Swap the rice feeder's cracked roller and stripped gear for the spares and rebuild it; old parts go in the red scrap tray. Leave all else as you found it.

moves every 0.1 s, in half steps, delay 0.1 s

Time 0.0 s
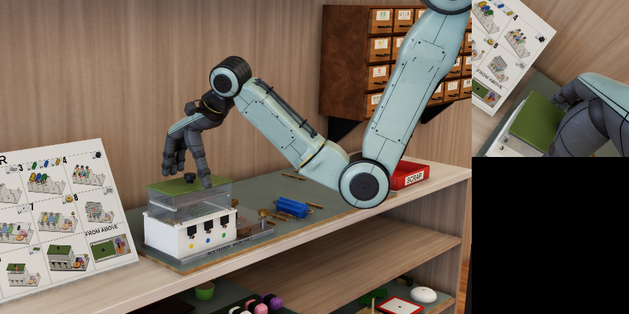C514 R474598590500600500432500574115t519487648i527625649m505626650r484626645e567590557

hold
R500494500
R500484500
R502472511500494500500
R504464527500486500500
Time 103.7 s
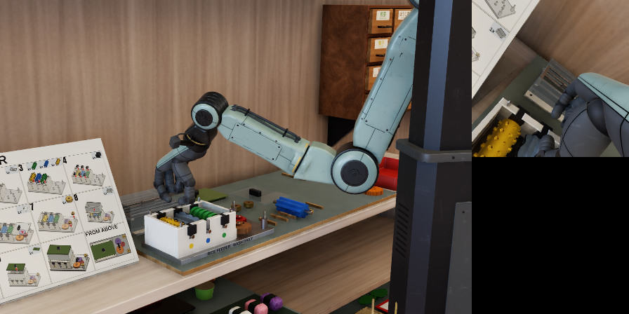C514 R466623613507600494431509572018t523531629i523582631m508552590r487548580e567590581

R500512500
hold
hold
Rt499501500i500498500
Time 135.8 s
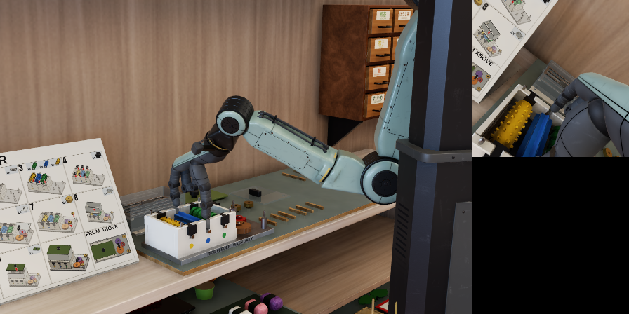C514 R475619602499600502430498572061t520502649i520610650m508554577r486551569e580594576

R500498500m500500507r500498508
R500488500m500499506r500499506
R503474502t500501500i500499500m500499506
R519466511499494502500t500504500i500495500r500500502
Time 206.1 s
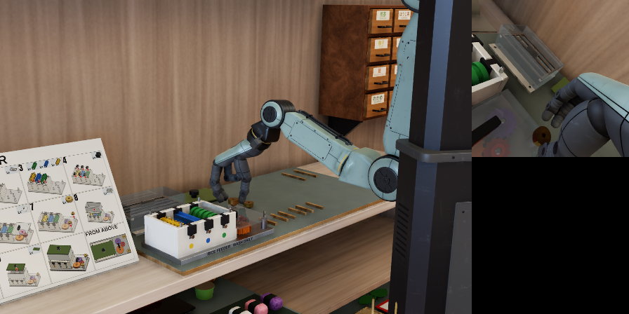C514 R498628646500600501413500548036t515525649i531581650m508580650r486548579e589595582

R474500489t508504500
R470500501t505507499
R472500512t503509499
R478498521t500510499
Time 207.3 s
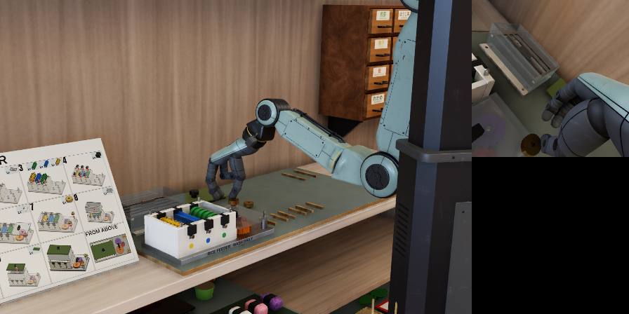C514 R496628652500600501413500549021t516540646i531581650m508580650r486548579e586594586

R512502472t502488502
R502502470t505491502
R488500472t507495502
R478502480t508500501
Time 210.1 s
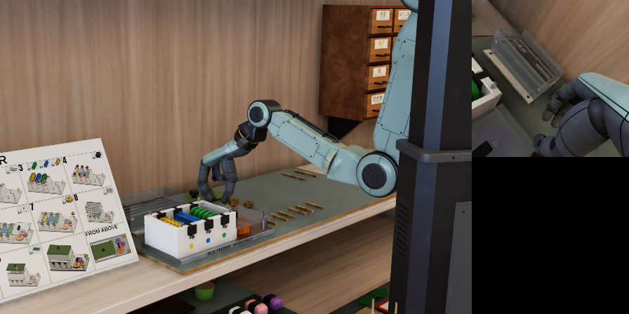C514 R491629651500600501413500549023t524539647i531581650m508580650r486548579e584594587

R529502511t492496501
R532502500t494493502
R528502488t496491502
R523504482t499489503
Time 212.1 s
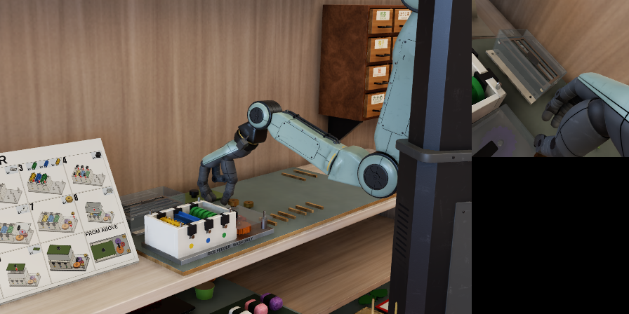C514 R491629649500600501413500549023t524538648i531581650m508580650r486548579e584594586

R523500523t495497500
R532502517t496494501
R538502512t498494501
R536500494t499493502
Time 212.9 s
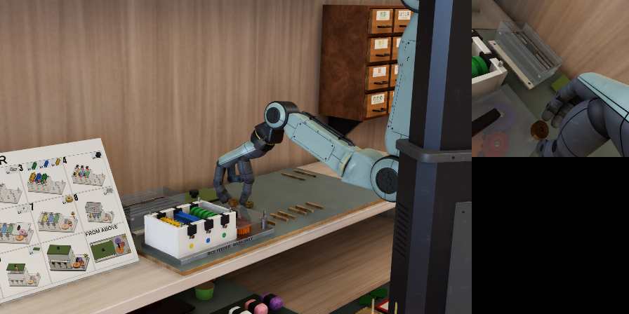C514 R501629647500600501413500549030t518531649i531581650m508580650r486548579e591595582

R497500493
hold
hold
Rt500502500i500498500m500498500
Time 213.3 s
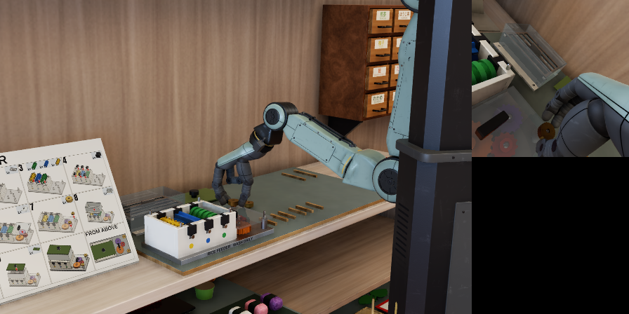C514 R500629646500600501413500549030t519532649i531581650m508580650r486548579e592595581

R501498498t500505500i500495500m500495500
Ri500495500
R500498500500504500500t500501500i500494500m500495500
R499500502499526502500t500499500i500494500m500495500
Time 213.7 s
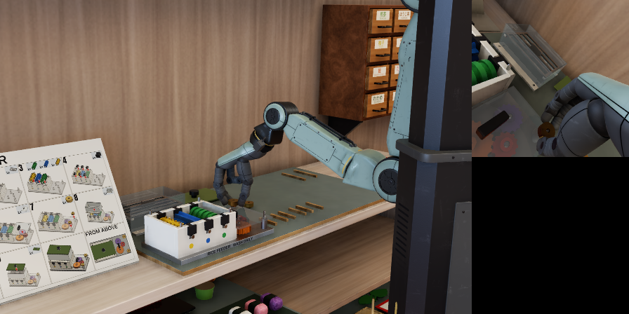C514 R501629645500600501413500549022t519535649i531576650m508576650r486548579e592595580

R500500500500548500500i500499500m500495500
R500500497500558500500m500495500
R501500498500560500500t501506499i500497499m500498499
R501500498500562500500t502510498i499494499m499496498r500500498
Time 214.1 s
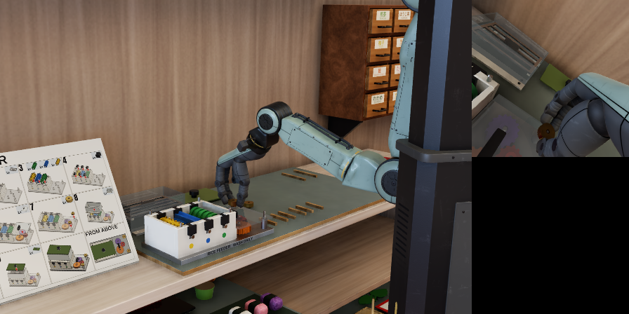C514 R500629645500600500436500577022t518533649i531574650m509574651r486548579e592595579

R500502500501564498500t502512497i499493498m499493496r500500496
R500500500501564498500
R500500500500568500500r500500496
R500500500500572500500t502508498i499496499m500496498r500500498
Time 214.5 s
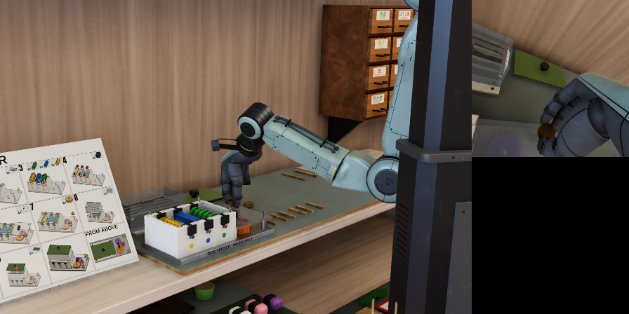C514 R500629645499600500480499598018t518535648i531572650m508573650r486548576e587595580

R500500500500572497500t501503500i500499500m500499500r500500501
R500500500500562497500t501500500i500501500m500501500
R500500500500512497500t501499500
R500500500498460499500i500501500m500501500
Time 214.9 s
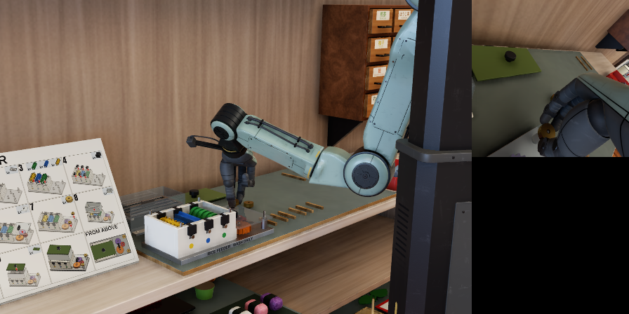C514 R500629646500600501522499597021t517534649i531573650m508574650r486548576e575593583

R501498498500436500500t501499500i500501500m500501500
R501498498500432500500t500497500i500503500m500503500
R500500500500432500500t500496500i499504500m500504500
R499500502499432502500t500498500
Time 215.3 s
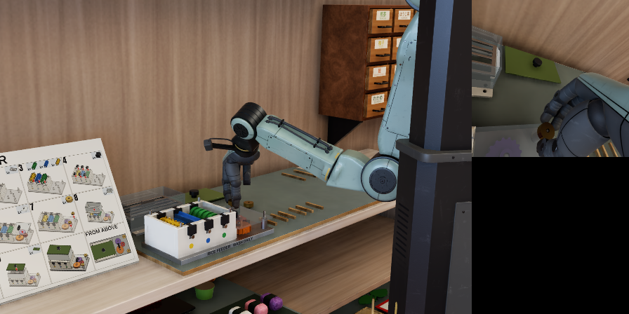C514 R501629645501600500480500598025t518532649i531576650m508576650r486548576e584594581

R500500500499434502500t501501500i500504500m500503500r500500502
R500500500500436503500t501502500i500502500r500500503
R500498500500438503500t501502500
R502500501500438500500r500500502
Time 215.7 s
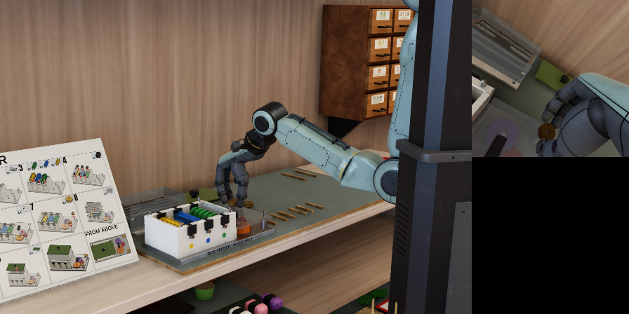C514 R500629645501600500435500576029t519532649i531579650m508580650r486548578e591595579

R500500500500438500500
R499500502499438502500
R502500501499438502500t501503500i500496500m500496500
R502498501499436502500t500505500i500494500m500495500
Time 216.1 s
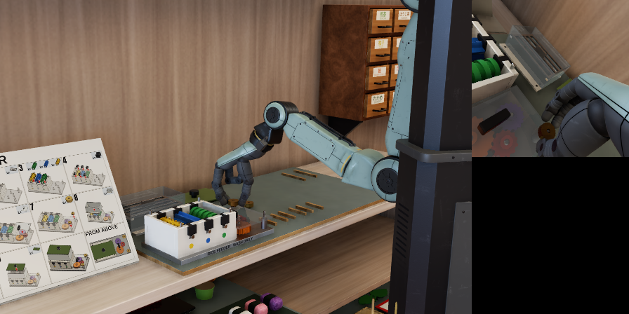C514 R500629645501600501407500538028t519532649i531579650m508580650r486548580e591595581

R499498502500434500500t500505500i500494500m500495500
R499500502498432499500t500501500i500499500m500494500
R499500502497458500500t500499500m500494500
R500500500497514500500t500504499i500497499m500499499
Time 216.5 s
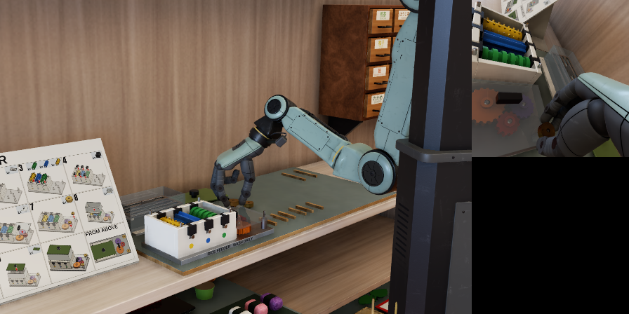C514 R500629646500600501401500490021t520534649i531575651m508573651r486548580e585594590

R501500498500554500500t500510497i499494498m500499498r500500498
R501498498500566500500t500511498r500500496
R501498498500568500500t502510498m500498499
R499500502502566501500t504510498i499494499m500496499r500500496
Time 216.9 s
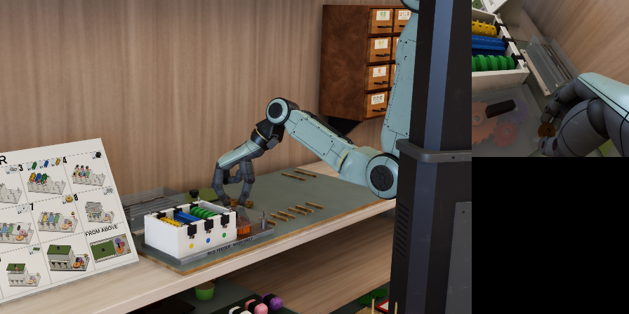C514 R501629645500600500406501533019t516537648i531574650m508574650r486548576e590595583

R499500502502564501500m500495498r500500497
R498498499502562501500t507510498r500500497
R498498499502562501500i499494498r500501497
R497500498500564500500r500501497
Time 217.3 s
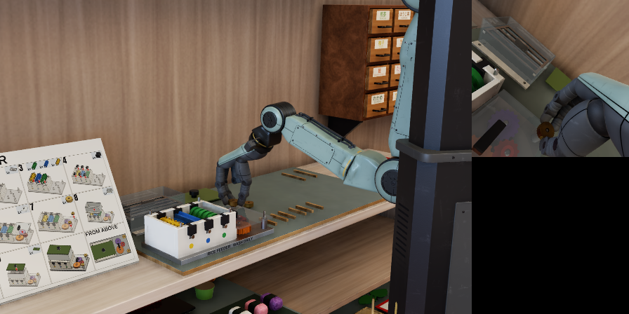C514 R501629646500600500427500568018t515537648i531574650m508573649r486548573e592595579

R497500498500564500500
R497498498501564498500t510511498r500501497
R496498499501566498500
R497500500501570498500
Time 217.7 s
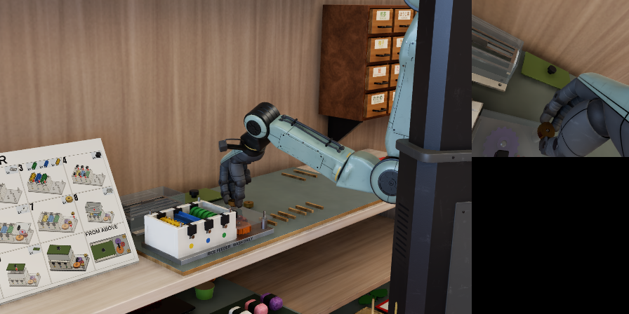C514 R501629645500600500467500594018t518537649i532573650m508573649r486550569e589595579

R499500502500570500500r500502499
R502498501500568500500
R499498502501566498500t507510498i498495499m499496499
R496498502501546498500t503504499i499498499m500499499r500499500
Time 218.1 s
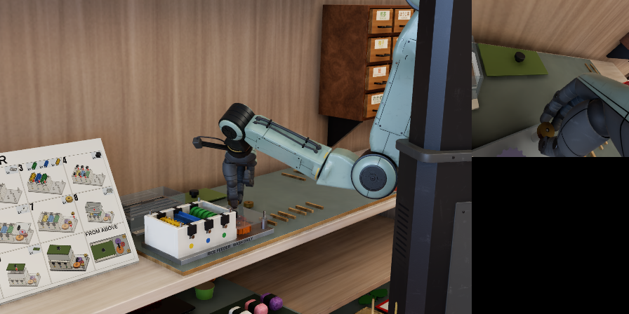C514 R501629645499600500518500598018t516536649i531573650m508573649r486552568e579593582

R494498501t501500500i500499500m500502500
R499500502498504499500t499500500i501501500
Rt499499500m500502501
Ri500502500
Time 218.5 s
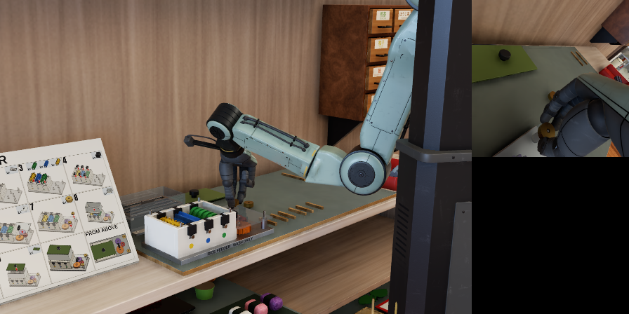C514 R501629645500600500532500595021t517534649i532574650m508575649r486551568e573592584

Rt499498500i500503500m501503500
Rt500495500i500507500m500506500r500499503
Rt501494500i499507500m500507500r500499506
R500498500t502497499r500499506
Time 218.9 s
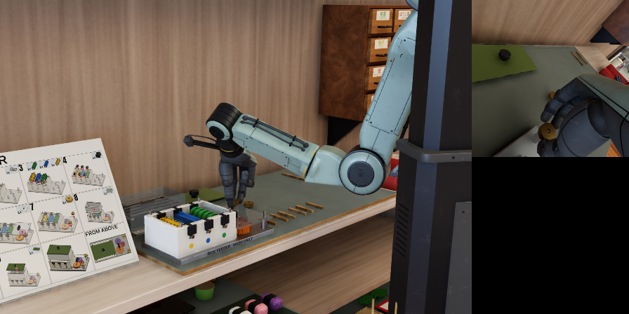C514 R500629645500600500532500595030t517531649i532579650m508579650r486550569e572592584

Rm500502500r500499507
Rr500499506
hold
Rr500500502
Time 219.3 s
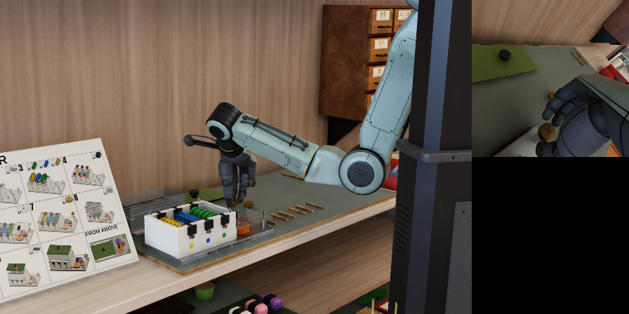C514 R500629645500600500532500595034t519529648i531583650m508583650r486549578e572592584

Rt501500501r500500501
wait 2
R500490500
R500476500t500499500i500501500m500501500
R500462503500496500500t500498500i500502500m500502500
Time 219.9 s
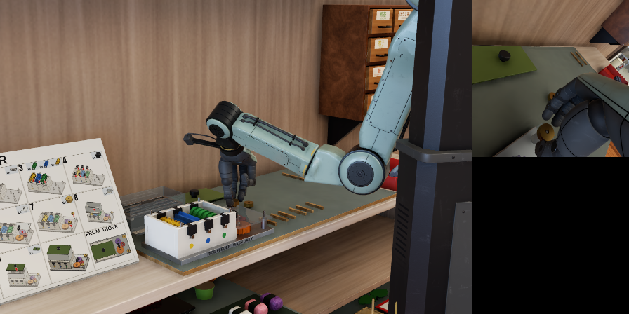C514 R500627645500600500532500595035t519529649i531583650m508583650r486549579e572592584

R504456505500490500500
R505470511500478500500
R506490516500468500500
R509500519500464500500
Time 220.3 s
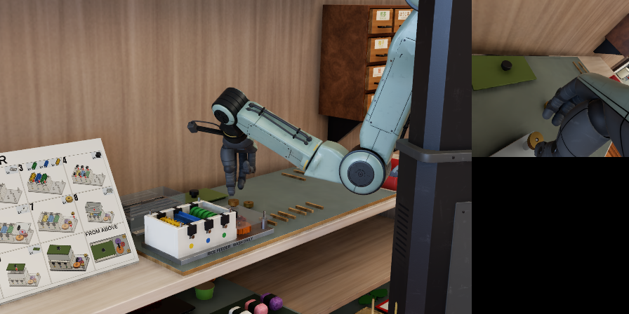C514 R501620647500600500520500598038t519527649i531585650m508585650r486549579e573592585

R509500519500464500500
R506502519500464500500
R506502519502464501500
R507500517502464501500
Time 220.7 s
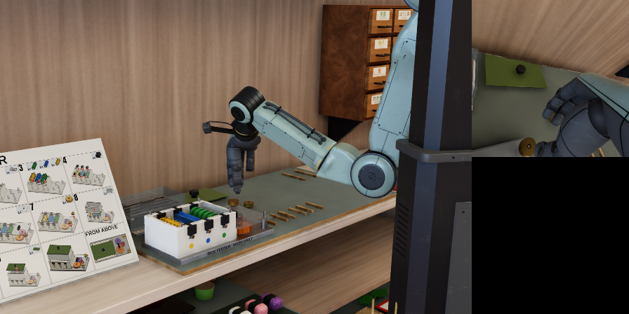C514 R503620652501600500489500599038t519527649i531585650m508585650r486549579e581594584

R507500517500464500500
R509500519500464500500
R509500519500464503500
R506500519500464503500
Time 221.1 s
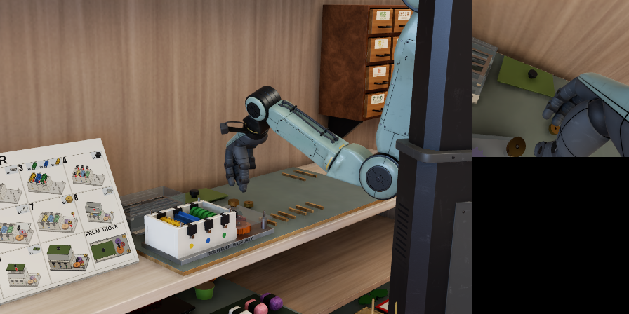C514 R504620655501600500464500593038t519527649i531585650m508585650r486549579e584594584

R506500519500464500500
R509500519500464500500
R508500520500464500500
R506502519500464500500
